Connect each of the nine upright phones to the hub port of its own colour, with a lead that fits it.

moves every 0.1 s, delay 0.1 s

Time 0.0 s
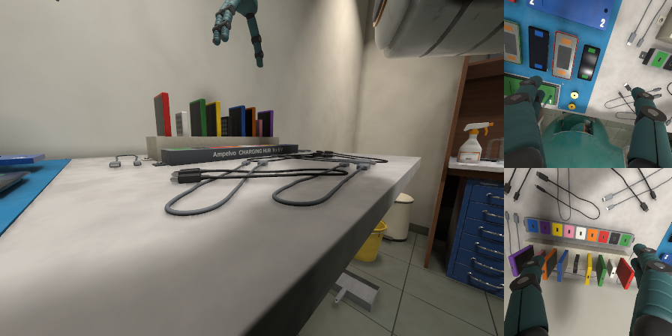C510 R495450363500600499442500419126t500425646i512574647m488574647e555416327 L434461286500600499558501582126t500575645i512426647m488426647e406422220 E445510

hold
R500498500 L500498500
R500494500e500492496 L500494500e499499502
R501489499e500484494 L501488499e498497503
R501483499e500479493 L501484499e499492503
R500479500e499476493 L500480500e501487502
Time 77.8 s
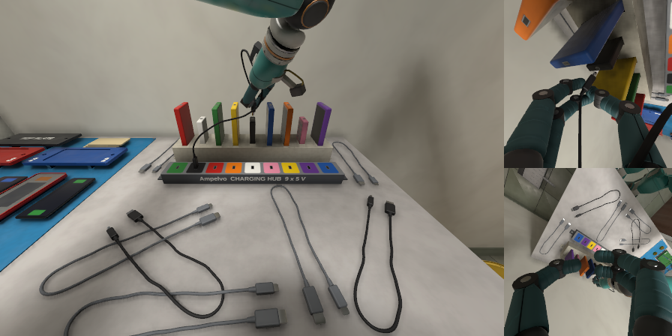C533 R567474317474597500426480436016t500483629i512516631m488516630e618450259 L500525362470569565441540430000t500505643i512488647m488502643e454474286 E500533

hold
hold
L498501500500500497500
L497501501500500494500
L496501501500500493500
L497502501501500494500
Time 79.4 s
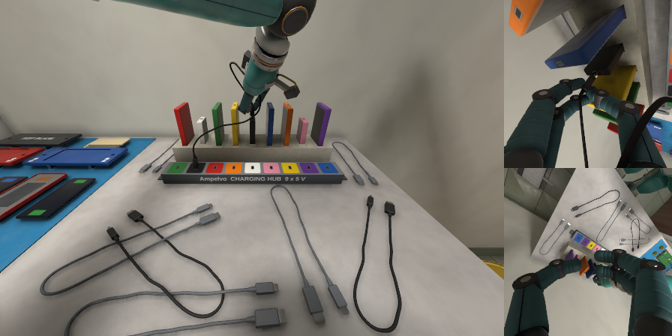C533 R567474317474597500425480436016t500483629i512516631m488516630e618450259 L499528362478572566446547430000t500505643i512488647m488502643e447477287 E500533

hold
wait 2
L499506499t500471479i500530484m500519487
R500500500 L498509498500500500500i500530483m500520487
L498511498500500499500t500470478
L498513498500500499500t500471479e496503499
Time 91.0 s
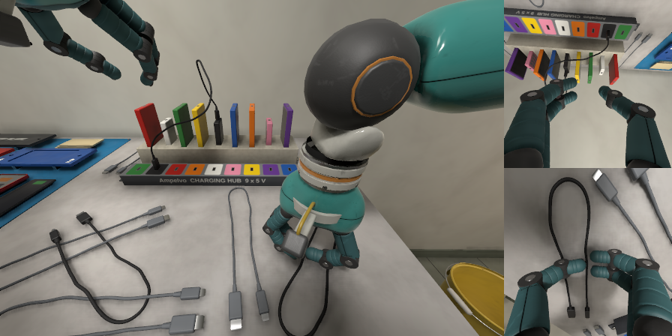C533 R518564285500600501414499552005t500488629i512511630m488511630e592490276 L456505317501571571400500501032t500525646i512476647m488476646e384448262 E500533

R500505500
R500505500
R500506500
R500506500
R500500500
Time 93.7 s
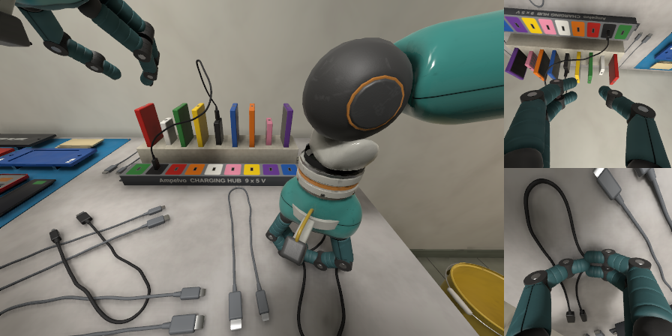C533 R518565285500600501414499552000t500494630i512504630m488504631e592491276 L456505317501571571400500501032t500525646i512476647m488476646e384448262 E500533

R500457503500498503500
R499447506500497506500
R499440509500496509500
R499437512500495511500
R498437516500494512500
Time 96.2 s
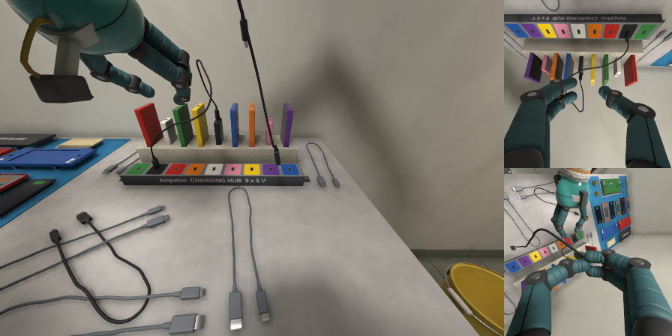C533 R487464323436577500425437523000t500494630i512503630m488504631e579453284 L470513315508563577401501510032t500525646i512476647m488476646e392457271 E500533

R500488505 L540524493510507499500
R500492503 L527515495507505499500
R500497502 L513508497
hold
hold
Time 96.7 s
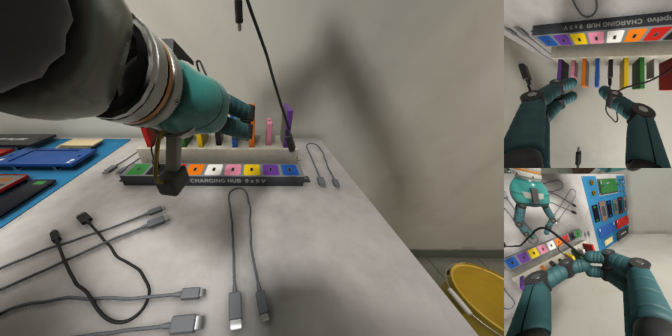C533 R487459326436577500425438523000t500494630i512503630m488504631e575450284 L488524312519550585402500521032t500525646i512476647m488476646e408472281 E500533

R500500500
hold
hold
hold
hold
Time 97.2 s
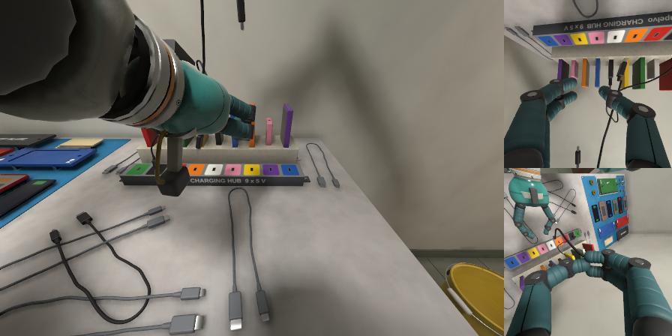C533 R487458326436577500425438523000t500494630i512503630m488504631e575450284 L488524312519550585402500521032t500525646i512476647m488476646e408472281 E500533

hold
hold
hold
hold
hold
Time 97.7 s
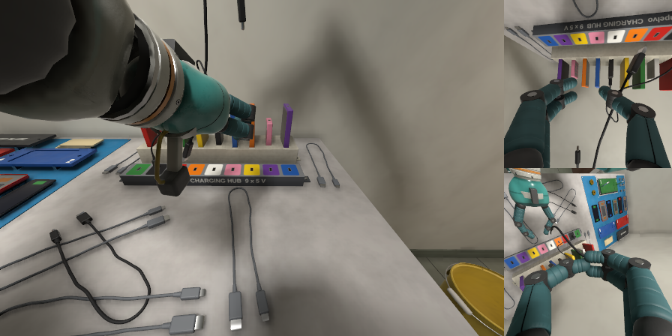C533 R487458326436577500425438523000t500494630i512503630m488504631e575450284 L488524312519550585402500521032t500525646i512476647m488476646e408472281 E500533

hold
hold
hold
hold
hold
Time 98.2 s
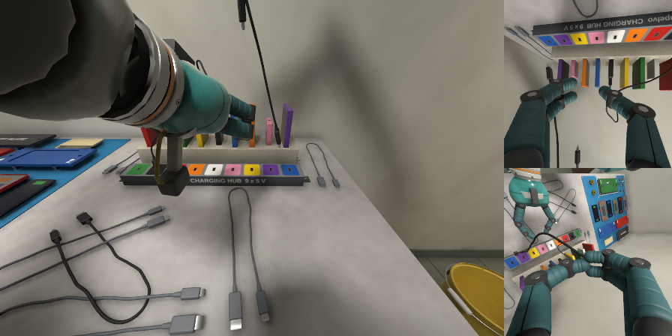C533 R487458326436577500425438523000t500494630i512503630m488504631e575450284 L488524312519550585402500521032t500525646i512476647m488476646e408472281 E500533

hold
hold
hold
hold
hold
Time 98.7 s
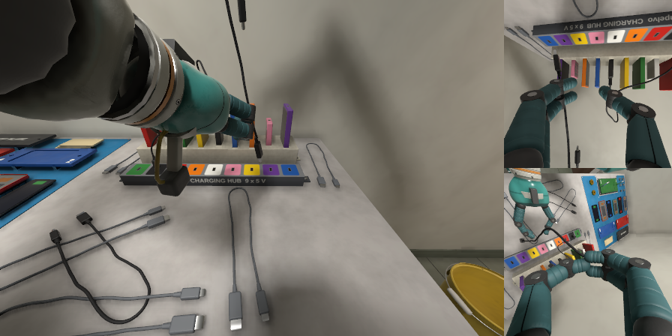C533 R487458326436577500425438523000t500494630i512503630m488504631e575450284 L488524312519550585402500521032t500525646i512476647m488476646e408472281 E500533

hold
hold
hold
hold
hold
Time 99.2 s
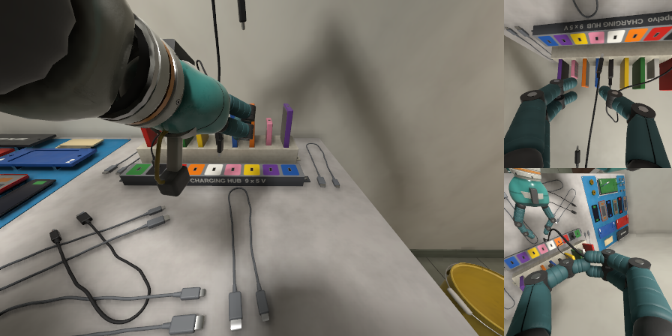C533 R487458326436577500425438523000t500494630i512503630m488504631e575450284 L488524312519550585402500521032t500525646i512476647m488476646e408472281 E500533

hold
hold
hold
hold
hold
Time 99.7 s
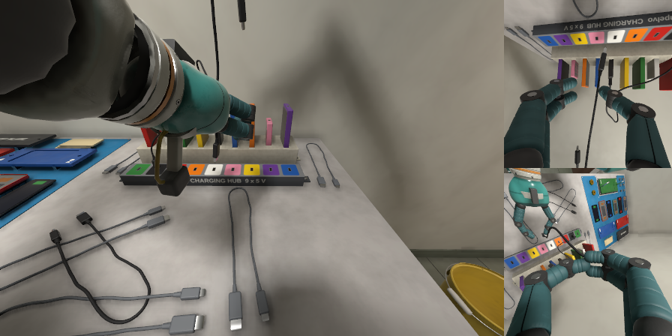C533 R487458326436577500425438523000t500494630i512503630m488504631e575450284 L488524312519550585402500521032t500525646i512476647m488476646e408472281 E500533

hold
hold
hold
hold
hold
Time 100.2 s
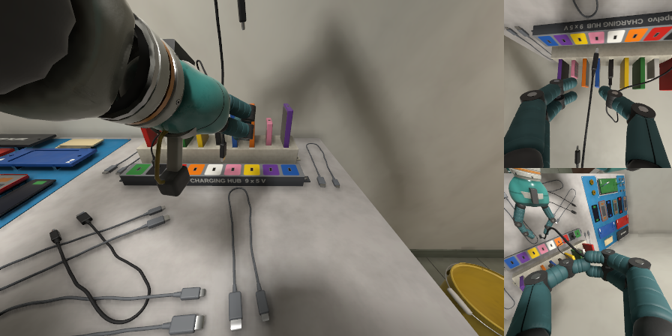C533 R487458326436577500425438523000t500494630i512503630m488504631e575450284 L488524312519550585402500521032t500525646i512476647m488476646e408472281 E500533

hold
hold
hold
hold
hold
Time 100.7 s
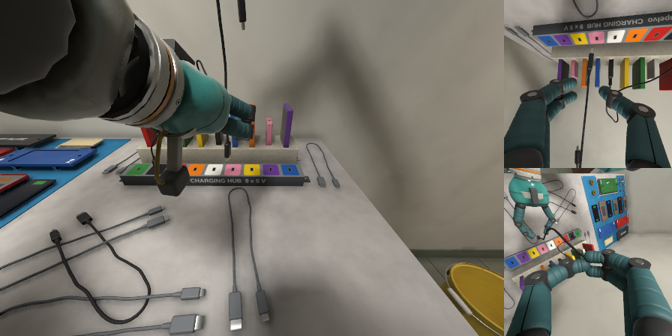C533 R487458326436577500425438523000t500494630i512503630m488504631e575450284 L488524312519550585402500521032t500525646i512476647m488476646e408472281 E500533

hold
hold
hold
hold
hold
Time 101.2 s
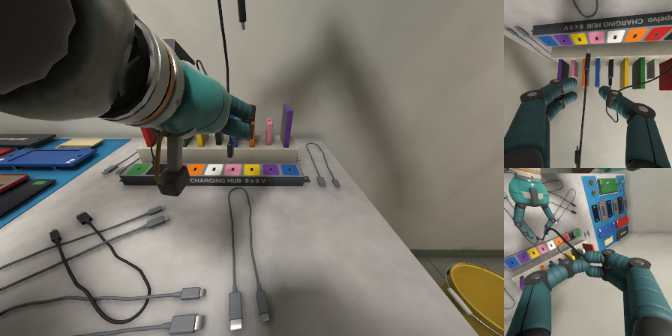C533 R487458326436577500425438523000t500494630i512503630m488504631e575450284 L488524312519550585402500521032t500525646i512476647m488476646e408472281 E500533

hold
hold
hold
hold
hold
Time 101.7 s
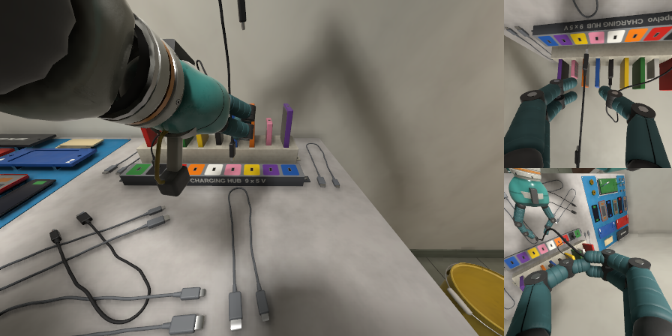C533 R487458326436577500425438523000t500494630i512503630m488504631e575450284 L488524312519550585402500521032t500525646i512476647m488476646e408472281 E500533

hold
hold
hold
L500504498500501501500
L500509496500502501500
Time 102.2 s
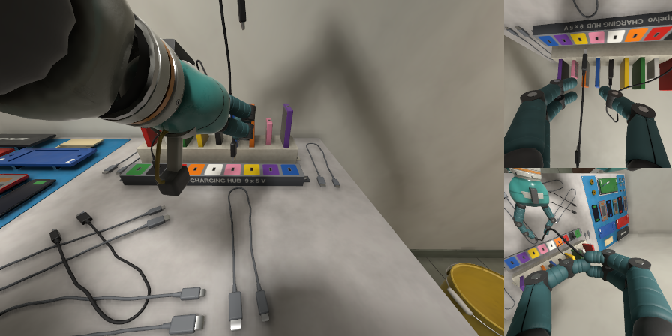C533 R487458326436577500425438523000t500494630i512503630m488504631e575450284 L488524312519550585402500521032t500525646i512476647m488476646e408472281 E500533

L502515497500503501500
L503519501499504502500
L504519508499504502500
L505515513500504502500
L505510514500503501500e502498502
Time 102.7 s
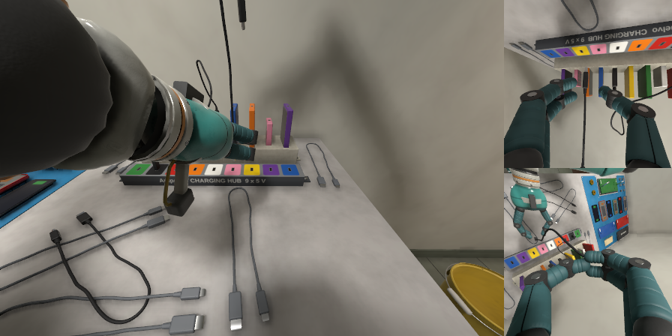C533 R487458326436577500425438523000t500494630i512503630m488504631e575450284 L490532313522551583404498527032t500525646i512476647m488476646e408476280 E500533

L504505511499502501500
L502501506
L500500502500501500500
hold
hold
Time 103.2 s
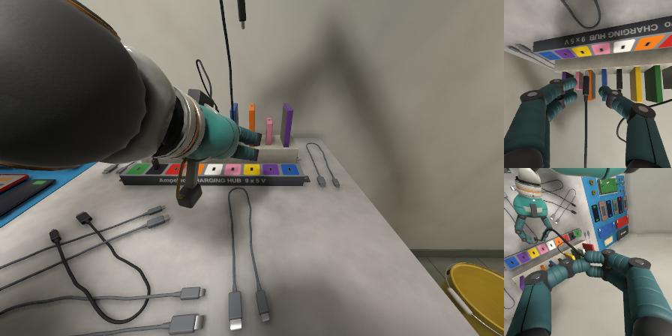C533 R487458326436577500425438523000t500494630i512503630m488504631e575450284 L491534317524552582405497530032t500525646i512476647m488476646e409475281 E500533

hold
hold
hold
L502500500501497500500t500495500i500505500m500505500
L504500499502493499500
L504501499502492499500t500495500i500505500
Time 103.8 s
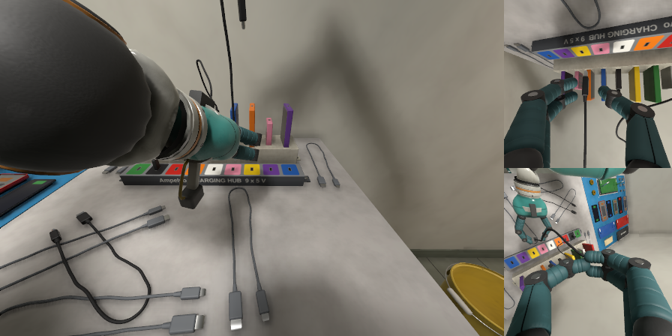C533 R487458326436577500425438523000t500494630i512503630m488504631e575450284 L491534317522551583404496527027t500523646i512478647m488478646e409476281 E500533

L504501499501493499500t500495500i500505500m500505500
L503500500501496499500t500495500i500505500m500505500
Lt500495500i500505500m500505500
Lt500495500i500505500m500505500
Lt500495500i500505500m500505500
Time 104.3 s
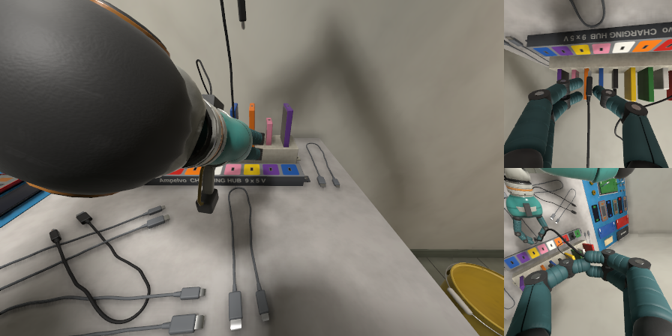C533 R487458326436577500425438523000t500494630i512503630m488504631e575450284 L493534317516549586402497519013t500515646i512485647m488485646e415480282 E500533

Lt500495500i500505500m500505500
Lt500495500i500505500m500505500
Lt500493497i500505498m500505498
Lt500480489i500515493m500515493
Lt500469479i500525486m500525486
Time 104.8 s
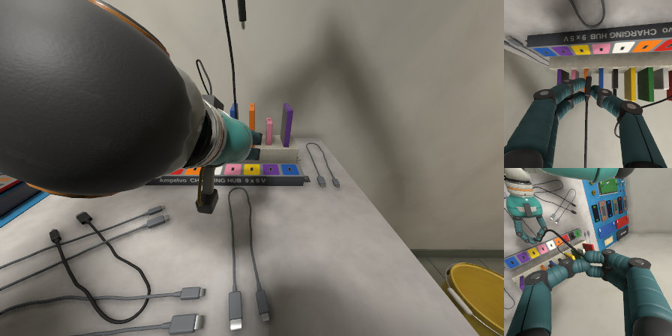C533 R487458326436577500425438523000t500494630i512503630m488504631e575450284 L493534317516549586402497519003t500510645i512490647m488489647e415480282 E500533

Lt500466476i500528484m500528484
Li500528484m500529484
Lm500528484
Lt500472482i500524487m500524487
Lt500477486i500520490m500520490
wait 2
R503504500499501499500 L498502503500499498500
